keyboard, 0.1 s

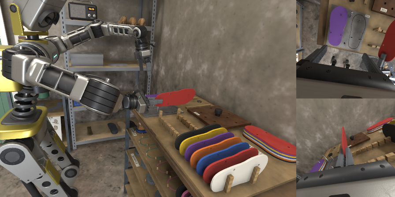R 74 296 782, 92 3 38, 37 25 -90, 3. L -4 198 980, 19 98 8, 38 0 -93, 110. Base. Camera 439, 2 35 94, 100 -7 0

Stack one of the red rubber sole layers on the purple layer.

R> a6 w15 i4 j2 x3
